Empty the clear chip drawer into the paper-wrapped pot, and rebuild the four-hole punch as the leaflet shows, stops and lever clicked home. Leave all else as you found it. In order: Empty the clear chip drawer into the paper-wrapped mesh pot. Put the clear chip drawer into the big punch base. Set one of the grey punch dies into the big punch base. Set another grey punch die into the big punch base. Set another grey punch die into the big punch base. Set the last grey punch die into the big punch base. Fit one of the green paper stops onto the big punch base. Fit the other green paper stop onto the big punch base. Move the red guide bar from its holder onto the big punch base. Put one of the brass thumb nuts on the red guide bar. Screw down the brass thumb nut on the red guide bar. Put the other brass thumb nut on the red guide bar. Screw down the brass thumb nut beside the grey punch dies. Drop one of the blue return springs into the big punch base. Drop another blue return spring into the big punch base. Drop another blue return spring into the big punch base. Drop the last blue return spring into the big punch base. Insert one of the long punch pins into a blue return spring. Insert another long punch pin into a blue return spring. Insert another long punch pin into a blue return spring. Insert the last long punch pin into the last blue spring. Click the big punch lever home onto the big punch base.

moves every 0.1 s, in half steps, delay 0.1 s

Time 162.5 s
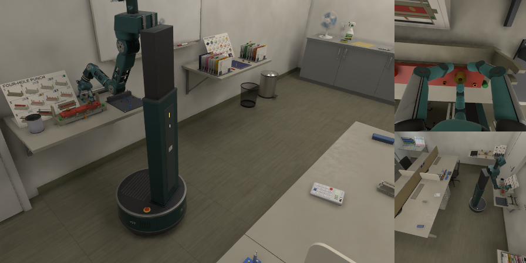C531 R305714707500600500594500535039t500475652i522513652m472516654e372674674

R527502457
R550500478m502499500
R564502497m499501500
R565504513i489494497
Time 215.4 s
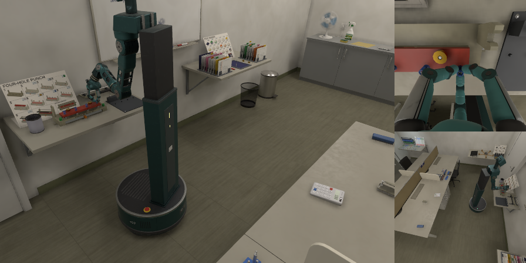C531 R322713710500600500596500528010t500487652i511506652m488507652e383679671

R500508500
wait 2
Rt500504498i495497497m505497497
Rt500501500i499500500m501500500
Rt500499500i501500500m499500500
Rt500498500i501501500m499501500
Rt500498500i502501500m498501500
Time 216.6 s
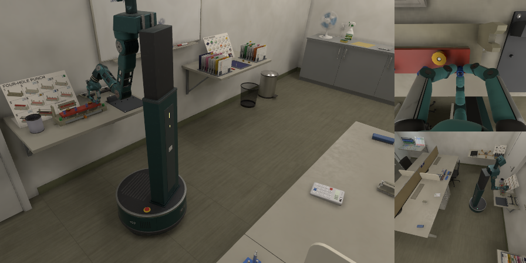C531 R322714710500600500596500528018t500482652i515508652m484509652e383679670

hold
R501488502
R504466502
R521458508
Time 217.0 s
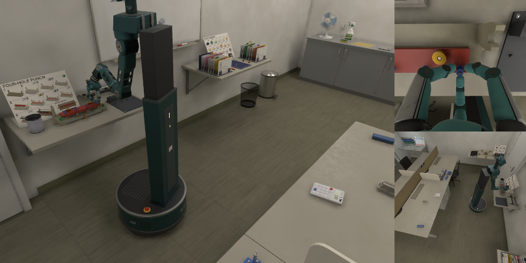C531 R323710710500600500596500528021t500481652i516509652m484509652e383679671

R550466518500502500500
R567482538
R562494560499504498500
R540502581499504498500
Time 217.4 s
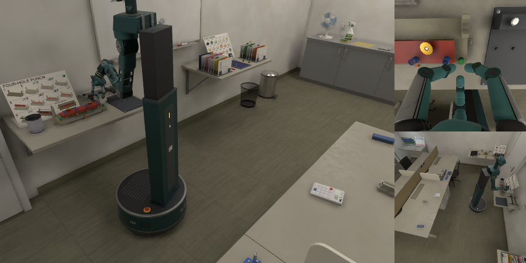C531 R335707719500600500597500526021t500481652i516509652m484509652e386679674

R515504597499504498500
R497502604500504500500t500501500
R492502600502504499500
R494508594502504499500
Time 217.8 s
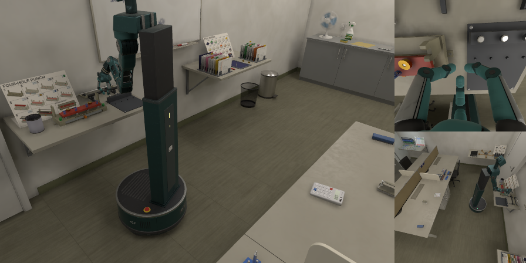C531 R335708740500600499597500523021t500482652i516509652m484509652e382672688

R494518584502504499500
R496526564501504502500
R498534534
R499530510
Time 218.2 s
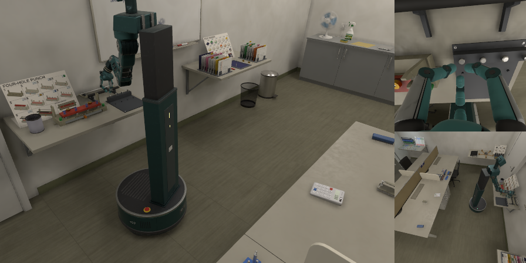C531 R334712751500600499598500521021t500482652i516509652m484509652e380667696

R500516500
hold
hold
hold
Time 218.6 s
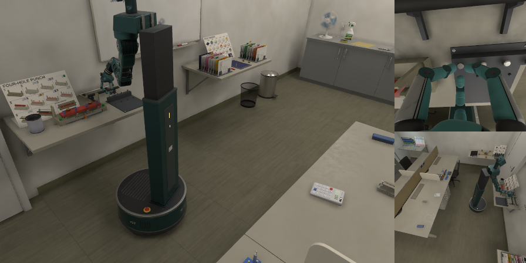C531 R334714751500600500598500521021t500482652i516509652m484509652e381667696

hold
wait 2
R500514500
R500528500
R502534499
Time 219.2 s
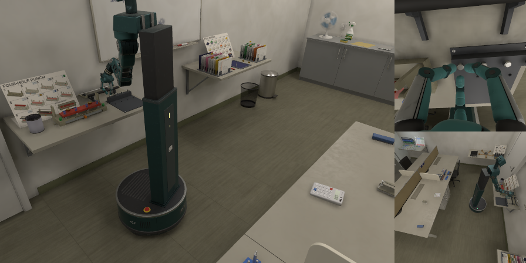C531 R334718751500600500598500521021t500482652i516509652m484509652e381667696

R502528499
R502518499
hold
hold
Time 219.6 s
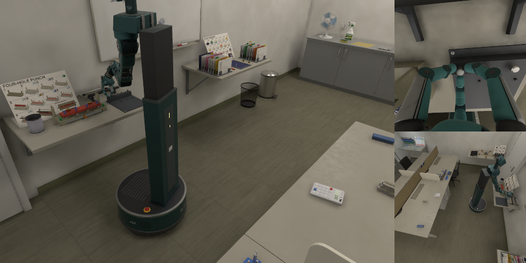C531 R334721751500600500598500521020t500482652i516509652m484509652e381668695

Rt500502500i498499500m502499500
Rt500505500i496497500m504498500
hold
Rt500505500i495497500m504498500
Rt500501500i499499500m501500500
Rt500505497i493496496m506496496
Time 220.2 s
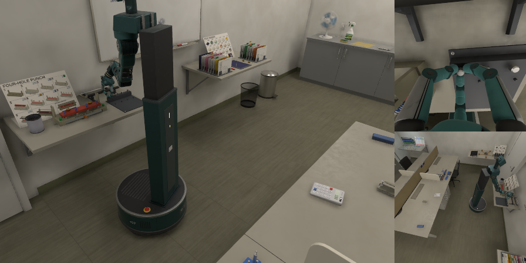C531 R334721751500600500598500521013t500486653i513508653m486508653e381668695

Rt500509495i487493492m512493493
Rt500513493i483490489m516491490
R500496500t500512494i484491490
R500472500
R500446500
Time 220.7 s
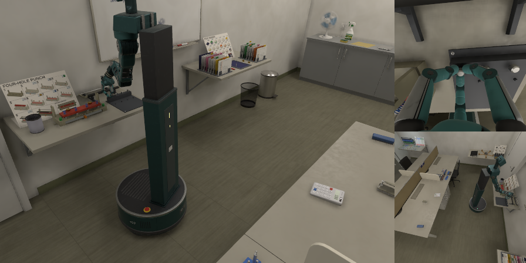C531 R334721750500600500598500521010t500487652i512507652m488507652e381667695

R500432500
R498430497
R494428490
R485428481
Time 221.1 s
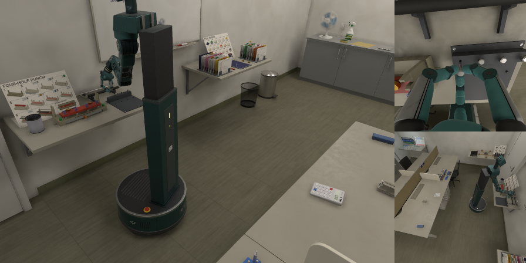C531 R334707750500600500598500521010t500487652i512507652m488507652e380666697

R477434465
R468442449500498500500
R458454430
R447464417499496498500
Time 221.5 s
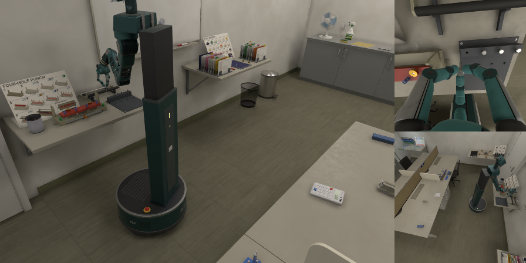C531 R328693740499600501598500522010t500487652i512507652m488507652e376666694

R442476409
R441484407
R441494405498498501500
R441500407
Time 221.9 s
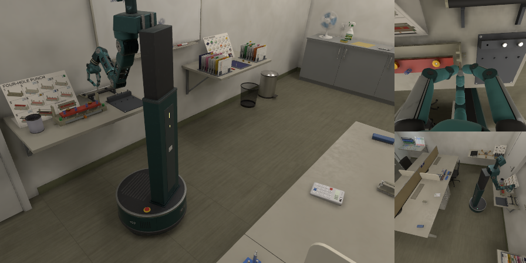C531 R317689724500600500597500523010t500487652i512507652m488507652e370669686

R442506409500498500500
R442508409500498500500
R441510407
R442510406498498501500
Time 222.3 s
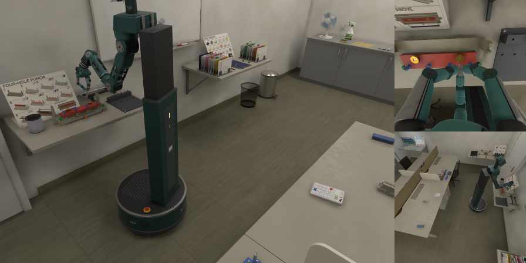C531 R304691702500600500597500525010t500488652i512507652m488507652e366671676

R442510406
R441510407500496500500
R441512407
R441510407
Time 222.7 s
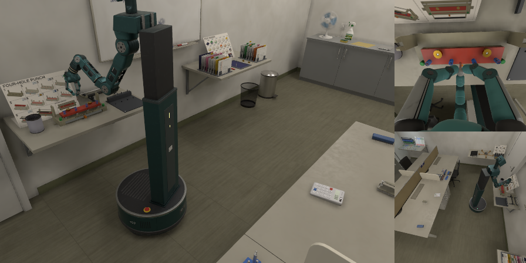C531 R292693683501600500596499527010t500488652i512507652m488507652e360670667

R445512410499498503500
R449514416
R464520444
R482526471
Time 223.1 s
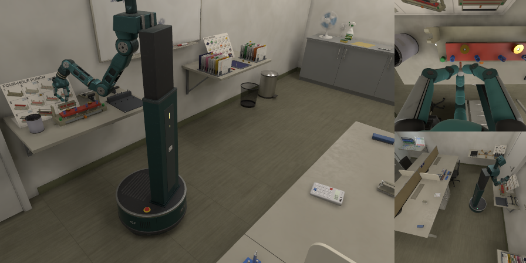C531 R282696668500600500596500528010t500488652i512507652m488507652e356669660

R495522492
hold
hold
hold
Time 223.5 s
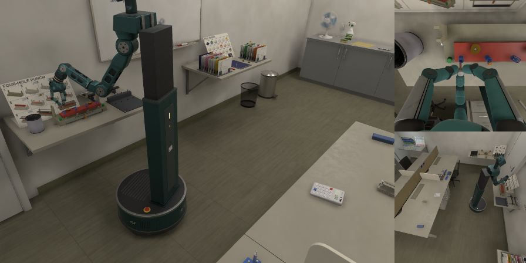C531 R281699666500600500596500528010t500488652i512507652m488507652e357670659

hold
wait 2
R501502502
R501508502502500499500
R499512503
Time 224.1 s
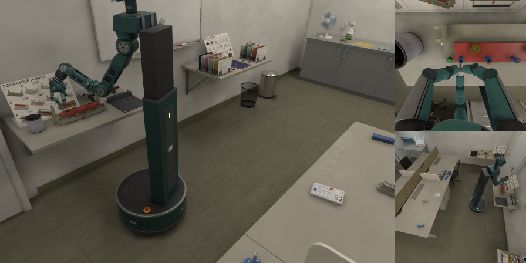C531 R281700666500600500596500528010t500488652i512507652m488507652e357670659

R498512501
R500512500
R500512500
R500512500
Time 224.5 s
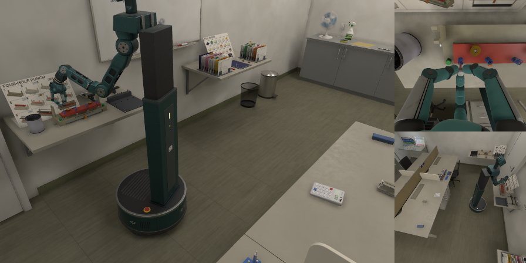C531 R281702666500600501596500528010t500488652i512507652m488507652e358670659

R500512500
R502512499
R500512500
R500512500
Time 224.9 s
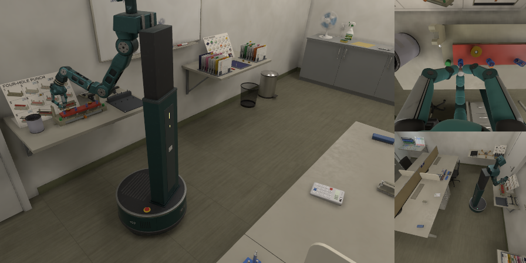C531 R281705666500600501596500528010t500488652i512507652m488507652e358671659

R500512500
R500512500
R500510500
R500510500
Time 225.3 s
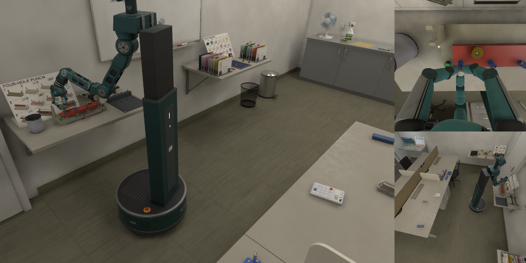C531 R281707666500600501596500528010t500488652i512507652m488507652e359671659

R500512500
R500512500
R500512500
R500512500
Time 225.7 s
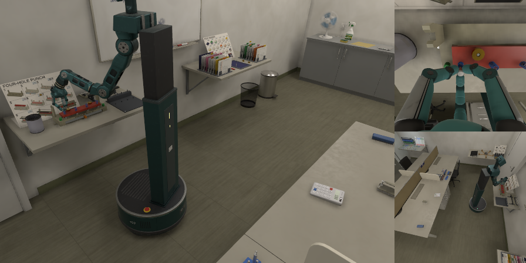C531 R281710666500600501596500528010t500488652i512507652m488507652e360671659

R500512500
R500508500
R500504500
hold
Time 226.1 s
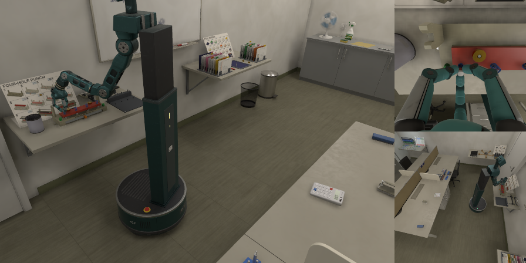C531 R281711666500600501596500528012t500487652i513507652m487507652e360672658

hold
Rt500506497i492496496m508496496
Rt500501500i499500500m501500500
Rt500499500i501500500m499500500
Rt500498500i501501500m499501500
Rt500498500i502501500m498501500
Rt500497500i502501500m498501500
Rm498501500
Rt500498500i502501500
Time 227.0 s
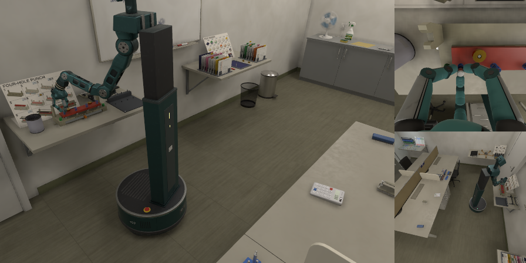C531 R281712666500600501596500528019t500483652i516509652m484509652e360672658

Rt500498500
R500500500
R501488502
R505466504t500499500m499500500
R522456519
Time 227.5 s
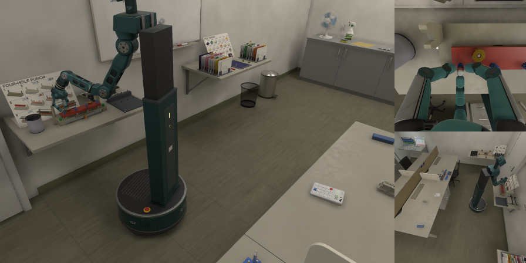C531 R282707667500600501596500528021t500481652i516509652m484509652e360671659

R550466544502502499500
R574484564
R584496572500504500500
R586502575
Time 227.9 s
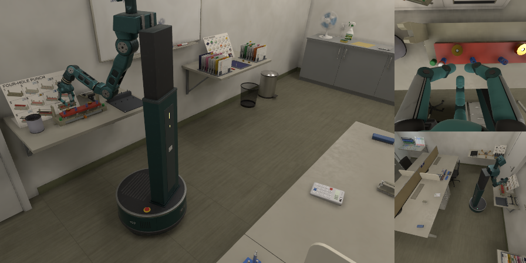C531 R296704679499600501597500526021t500481652i516509652m484510652e368675662

R587504577499504498500
R587506577499504498500t500501500i497499499m502499500
R587506577499504498500t500505498i493496497m506497497
R588506579500504500500t500501500i498499499m501499500
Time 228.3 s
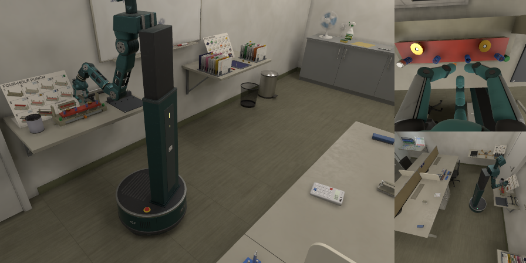C531 R312705693499600501597500524018t500482652i514508652m485509652e378679666

R588504582502504499500i502501501m499501501
R582504583501504497500
R575504587501504497500
R566504596499504498500
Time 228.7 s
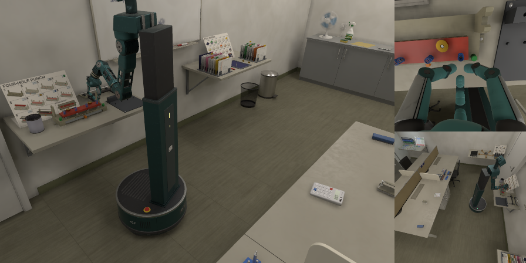C531 R331706713500600501598500520019t500482652i516509652m484509652e385679671

R556504602500504500500
R546504609500504500500
R536504612502504499500
R527504613502504499500
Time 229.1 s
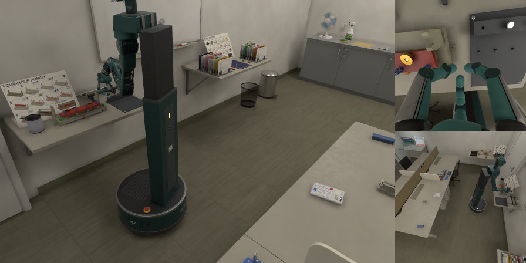C531 R339707732499600500598501518020t500482652i516509653m484509652e386676682

R519502611502504499500
R517508608500504500500
R516516604500504500500
R513526580
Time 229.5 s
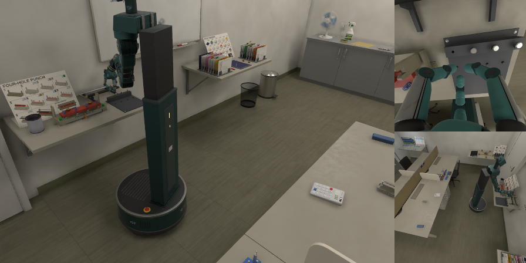C531 R343709755500600499599500515020t500482652i516509653m484509652e384667698

R506534543
R501532513
R500520500
hold
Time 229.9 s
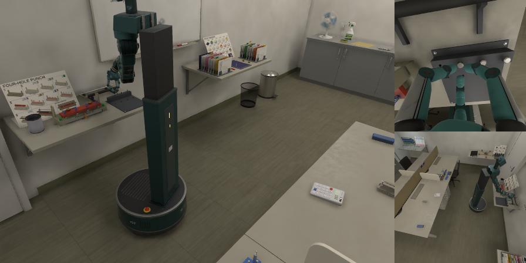C531 R344714761500600500599500515020t500482652i516509653m484509652e384664702

R500502500
hold
hold
hold
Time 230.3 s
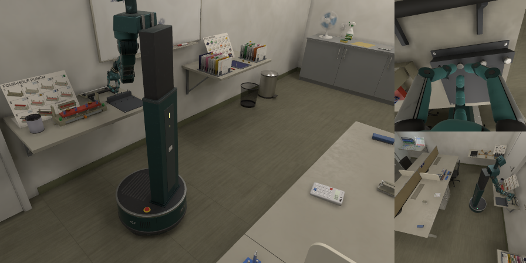C531 R344715761500600500599500515020t500482652i516509653m484509652e384664702

hold
R499512498
R500526500
R500534500
R501528502
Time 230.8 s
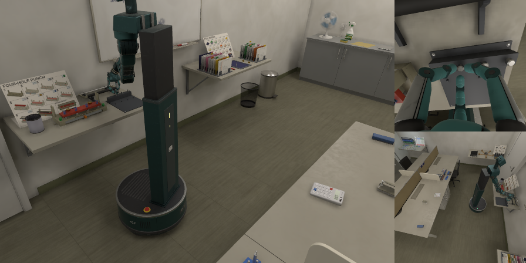C531 R344719761500600500599500515020t500482652i516509653m484509652e384664702

R500518500
R502506499
hold
Rt500502500i497499500m502499500
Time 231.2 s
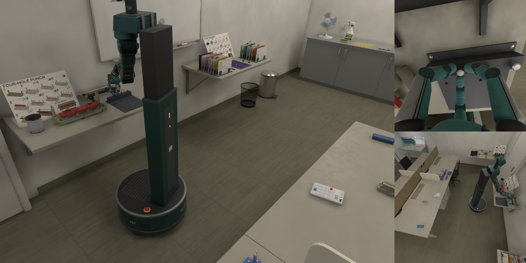C531 R344721761500600500599500515020t500482652i516509653m484509652e384664701

Rt500504500i496497500m504498500
Rm504497500
Rt500504500i495497500m505497500
Rt500501500i498499499m502499499
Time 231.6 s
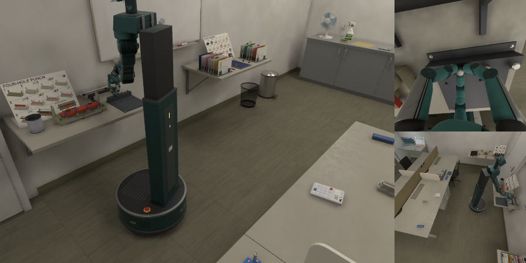C531 R344721761500600500599500515013t500485653i513507653m487507653e384664701

Rt500505497i492495495m507496495
Rt500510494i486492491m513492491
Rt500512493i483490489m516491489
R500496500i484491490m515491491
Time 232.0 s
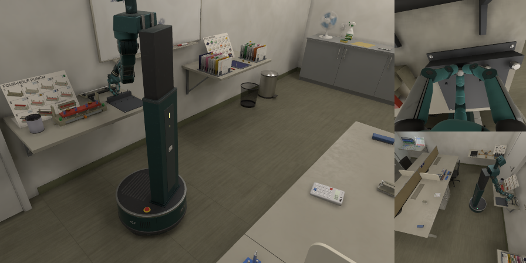C531 R344721761500600500599500515011t500487651i512507652m488507652e384664701

R500474500t500511495
R500448500
R499434498
R499434491
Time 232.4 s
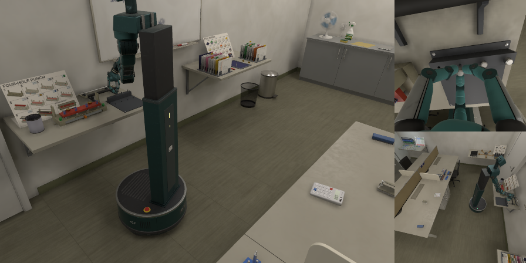C531 R344711760500600500599500515010t500487652i512507652m488507651e384664702

R493440467
R489450438500498500500
R486464412500496500500
R483478399499496498500
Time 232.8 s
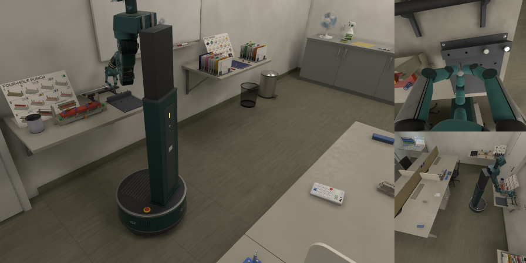C531 R342702750499600501599500516010t500487652i512507652m488507651e384668695

R482488393499496498500
R480492394
R474494396498496501500
R464492399498494501500
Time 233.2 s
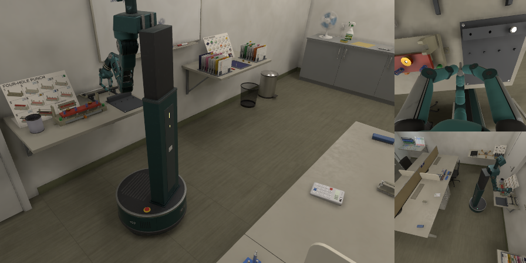C531 R337700725500600501598500519010t500487652i512507652m488507651e384676682

R454492401
R444492405499496498500
R436492411497496499500
R428492418498494501500
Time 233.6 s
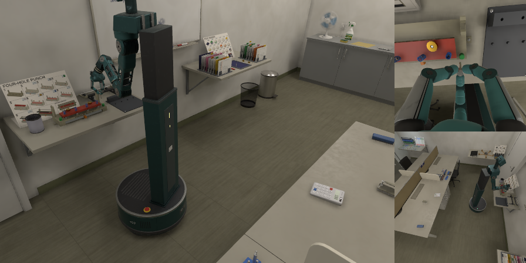C531 R327698708500600501598500522010t500487652i512507652m488507651e382678673

R423492424
R417492430500496500500
R415492431500496500500
R415492431498494501500
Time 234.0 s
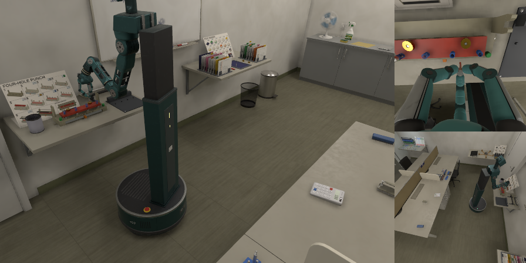C531 R308697691501600501597499526010t500487652i512507652m488507651e373676669

R419492433
R425496439499496503500
R449508457
R475522480
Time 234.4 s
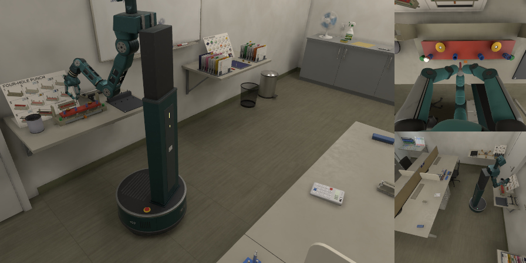C531 R295697681500600500596500528010t500487652i512507652m488507651e365673665

R494520494
hold
R500500500
hold
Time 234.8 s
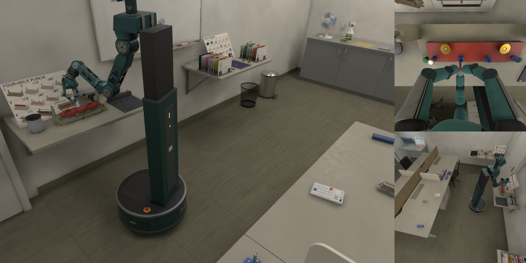C531 R295699680500600500596500528010t500487652i512507652m488507651e366674665

hold
hold
hold
R501502502501500502500
R501508502504500502500
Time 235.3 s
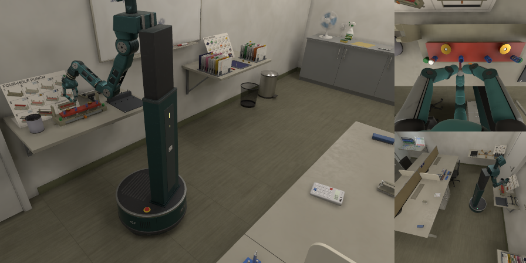C531 R295699680499600500596501528010t500487652i512507652m488507651e366674664

R501512502505500504500t500512494m514491492
R503512501
R503512501
R500512500
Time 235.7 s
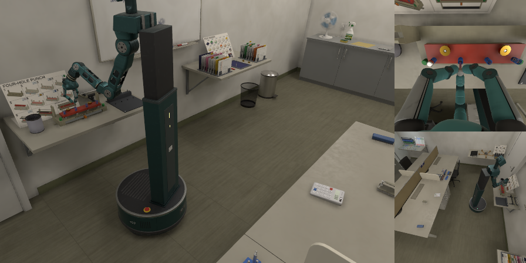C531 R295701680497600502596502528010t500487651i512507652m488507652e368675663

R498512501
R500512500
R500512500
R500512500
